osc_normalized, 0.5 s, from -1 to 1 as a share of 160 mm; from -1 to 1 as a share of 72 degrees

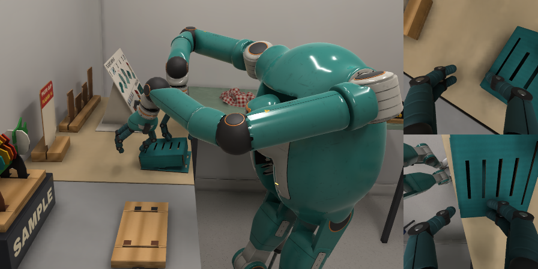R 301 -265 72, -7 3 -100, 90 -43 -8, 56, tips 0 -37 145, 12 37 147, -12 36 147. L 476 -223 69, 20 -42 -88, -98 -7 -19, 52, tips 0 36 146, 12 -34 147, -12 -34 146. Base. Camera 714 786 528, -40 -84 -37, -91 40 7

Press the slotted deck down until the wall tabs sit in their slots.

[0.000, 0.000, 0.000, 0.000, 0.000, 0.000, 0.11, 0.000, 0.000, 0.000, 0.000, -0.009, -0.005, 0.000, 0.000, 0.000, -0.002, -0.001, -0.065, 0.000, 0.000, 0.000, 0.17, 0.000, 0.000, 0.000, 0.000, 0.000, 0.000, 0.000, 0.000, 0.000, 0.000, 0.000, 0.000]
